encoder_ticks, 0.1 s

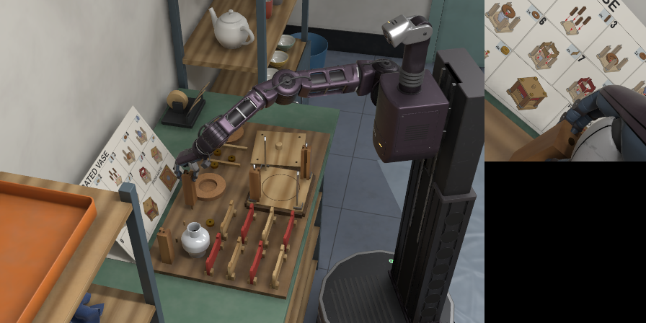R joints 96 1 -120 41 80 -59 73, 700 -41 158, 1 0 -100, 92 -38 1, 25, tips 13 20 104, 19 58 105, 5 58 105, -8 35 48, -18 34 43. Torso joints 681. Base. Camera 649 1368 1468, -6 -74 -67, -99 12 -4
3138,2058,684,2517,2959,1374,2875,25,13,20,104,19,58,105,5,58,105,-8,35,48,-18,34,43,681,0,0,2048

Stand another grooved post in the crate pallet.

3182,2066,709,2526,2979,1333,2844,10,14,40,98,19,48,102,5,50,102,-9,35,47,-18,35,42,681,0,0,2048
